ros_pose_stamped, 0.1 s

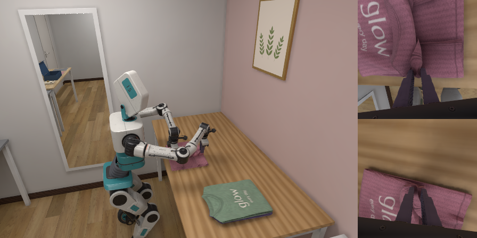R 580 -83 64, 7 32 -95, -7 -94 -32, 16. L 347 -76 62, 2 30 -96, -7 -95 -30, 16. Base. Camera -15 -1469 1050, 26 87 -43, 95 -30 -3
right_pose: {position: {x: 0.5801, y: -0.0827, z: 0.0635}, orientation: {x: -0.986, y: 0.039, z: -0.030, w: 0.162}}
right_gripper: {position: 0.0164}
left_pose: {position: {x: 0.3474, y: -0.0759, z: 0.0616}, orientation: {x: -0.988, y: 0.035, z: -0.005, w: 0.150}}
left_gripper: {position: 0.0164}
base: {forward: 0.0000, left: 0.0000, turn_left: 0.000}

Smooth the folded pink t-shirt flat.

right_gripper: {position: 0.0244}
left_pose: {position: {x: 0.3475, y: -0.0759, z: 0.0626}, orientation: {x: -0.988, y: 0.035, z: -0.005, w: 0.149}}
left_gripper: {position: 0.0245}
